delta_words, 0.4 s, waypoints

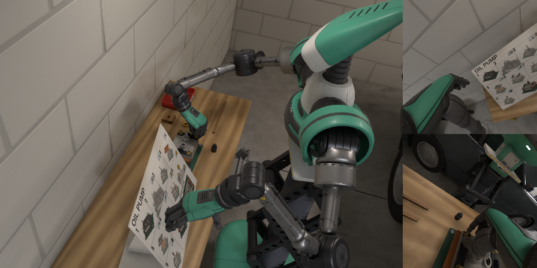R 90 1046 1157, 0 100 0, 93 0 -37, 3, tips 18 35 124, 15 62 125, 7 44 74, -10 40 66, -21 39 59. L 68 790 555, 0 100 0, 100 0 -9, 96, tips 15 12 123, 21 -106 124, 4 -106 125, -13 -107 122, -28 -104 102. Base. Camera 1132, 7 67 74, 99 -11 0

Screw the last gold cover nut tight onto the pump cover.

R down 1 near 2 cw 38 close 3t499509497i502490497m500500495r500500495l501501495 L left 1 near 1 tipaway 0 B500500500
